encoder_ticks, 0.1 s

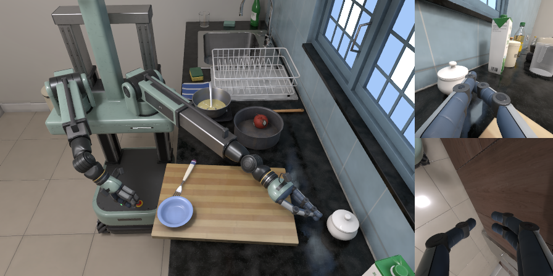R joints -23 84 47 31 -61 -56, 527 151 740, 20 57 -80, 29 75 60, 27, tips 0 -23 145, 12 21 147, -12 21 147. L joints 43 88 222 34 -7 56, 711 756 923, 77 62 -14, 62 -78 0, 0, tips 0 -18 141, 12 -22 158, -12 -21 157. Torso joints 475. Camera 1162 439 1689, -73 2 -69, 3 100 -1
1786,3002,47,2396,1359,1411,27,0,-23,145,12,21,147,-12,21,147,2533,3045,222,2433,1968,2683,0,0,-18,141,12,-22,158,-12,-21,157,475

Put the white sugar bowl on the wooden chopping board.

1786,3008,46,2394,1355,1415,27,0,-23,145,12,21,147,-12,21,147,2532,3049,222,2413,1964,2703,0,0,-35,126,12,-15,157,-12,-15,157,448
